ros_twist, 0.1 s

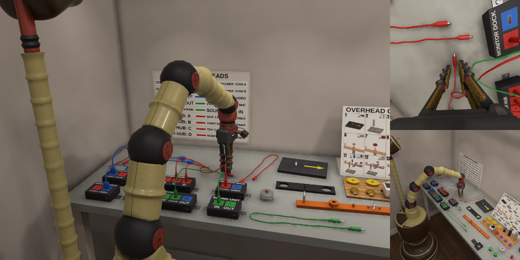R 670 -24 864, 0 0 -100, -98 19 0, 21. Base. Camera -564 -446 1489, 86 40 -33, 41 -91 -4

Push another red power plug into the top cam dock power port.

twist: {linear: {x: 0.002, y: -0.007, z: -0.070}, angular: {x: 0.00, y: 0.00, z: 0.00}}
gripper: {position: 0.021}
cmd_vel: {linear: {x: 0.000, y: 0.000}, angular: {z: 0.00}}
